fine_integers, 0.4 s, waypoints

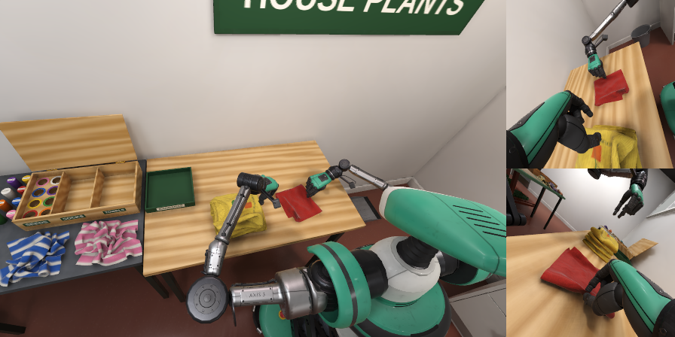R 487 -30 24, -6 33 -94, -19 92 34, 0, tips 15 38 123, 17 53 123, 7 45 63, -10 43 56, -22 42 50. L 409 247 204, 1 0 -100, -51 86 0, 20, tips 15 -22 124, 15 -72 126, 6 -43 74, -10 -40 66, -22 -39 59. Base. Camera -32 499 971, 60 -24 -76, -26 -96 10
48719,-3035,2444,3039,-30563,-5326,0,1542,3828,12268,1670,5300,12337,687,4509,6274,-1042,4342,5552,-2205,4196,5050,40876,24733,20353,-8351,30177,-3,2017,1476,-2238,12442,1501,-7165,12567,601,-4346,7423,-1005,-3996,6564,-2168,-3884,5937,0,0,0

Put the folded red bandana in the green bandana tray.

48577,-2790,3844,3036,-30594,-5144,0,1649,4672,11963,1793,4573,12058,682,4439,6337,-1063,4306,5564,-2138,4127,5101,40871,24760,20398,-8351,30176,-3,2004,1488,-2229,12444,1494,-7194,12552,577,-4369,7354,-1011,-3995,6575,-2109,-3902,5919,61,23,0
